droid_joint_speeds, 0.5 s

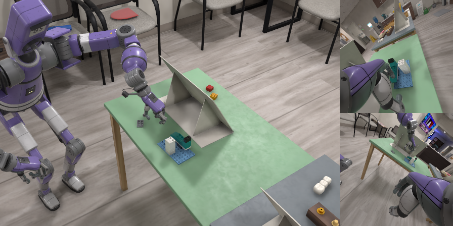R joints 115 69 -76 94 116 -70 -54, 517 -277 832, 0 0 -100, 27 96 0, 36, tips 15 21 124, 24 73 126, 6 72 125, -10 40 66. L joints 140 55 -109 99 63 -60 67, 632 266 829, 1 -2 -100, -98 -21 -1, 31, tips 16 -15 109, 16 -78 110, 6 -44 75, -10 -40 66. Torso joints 263. Base. Camera 1504 -573 1913, -52 56 -65, 74 68 -1

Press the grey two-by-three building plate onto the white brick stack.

[0.00, 0.00, 0.00, 0.00, 0.00, 0.00, 0.00, 0.62, 0.000, 0.000, 0.000, 0.000, 0.000, 0.000, 0.000, 0.000, 0.000, 0.000, 0.000, 0.000, 0.02, 0.37, -0.06, 0.84, -0.35, -0.65, 0.95, 0.90, 0.002, -0.035, -0.008, 0.004, 0.032, -0.010, -0.001, -0.001, -0.007, 0.000, 0.000, -0.008, 0.000, 0.000, 0.000, 0.000]
